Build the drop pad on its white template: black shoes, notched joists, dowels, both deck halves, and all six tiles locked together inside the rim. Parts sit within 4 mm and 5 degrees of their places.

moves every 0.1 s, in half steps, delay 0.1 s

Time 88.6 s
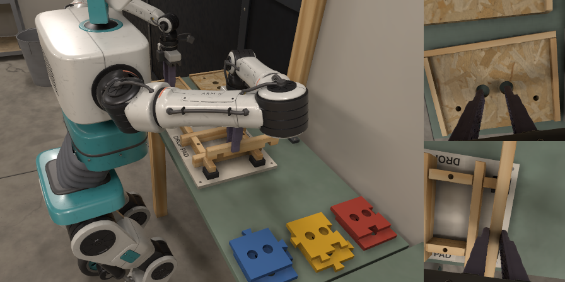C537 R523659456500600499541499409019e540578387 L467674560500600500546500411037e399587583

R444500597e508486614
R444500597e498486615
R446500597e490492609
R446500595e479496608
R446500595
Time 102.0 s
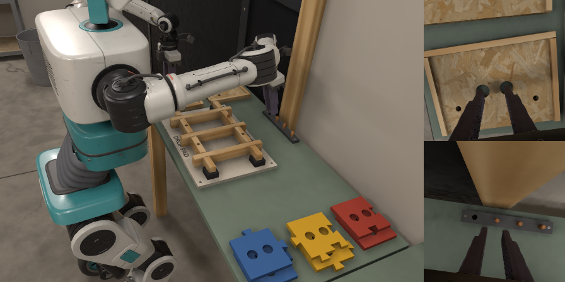C537 R568669519523597510541500409027e532591442 L467674560500600500546500411037e399587583

R515508507
hold
hold
hold
R500506502
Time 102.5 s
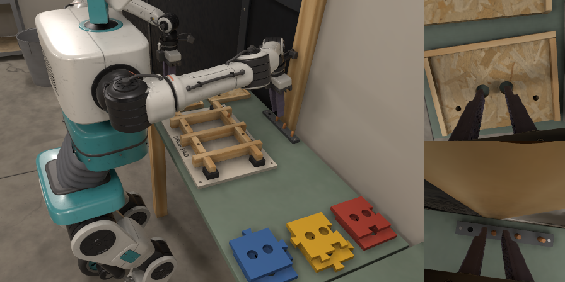C537 R571670521524597511541500409027e531593443 L467674560500600500546500411037e399587583

R500512502
R500520500
R500522500
R500520500
R500514502500500500474
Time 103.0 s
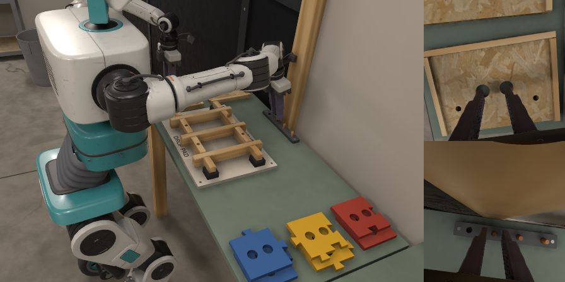C537 R571675521524597511541500409027e531595444 L467674560500600500546500411037e399587583

R500508500
hold
hold
hold
hold
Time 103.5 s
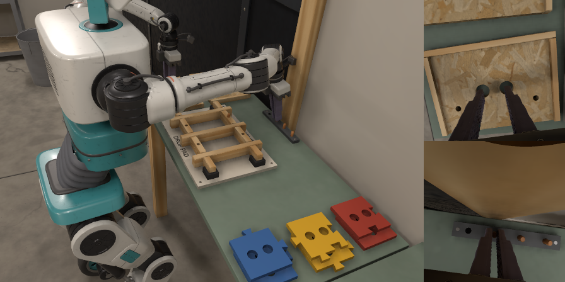C537 R571676521524597510541500409009e531596444 L467674560500600500546500411037e399587583

R500498500
R500492500
R500482500
R500464500
R498450500
R491442491
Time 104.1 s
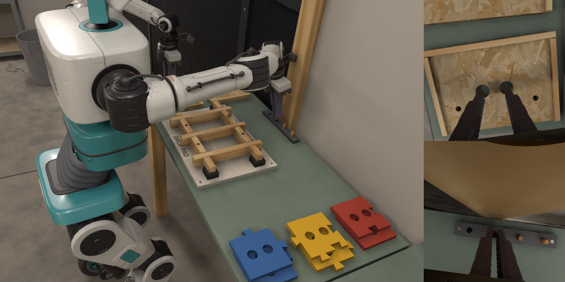C537 R572670521524597511541500409009e531592443 L467674560500600500546500411037e399587583

R482446479e513454467
R464460459e521450448
R447476440
R435490427
R426500418
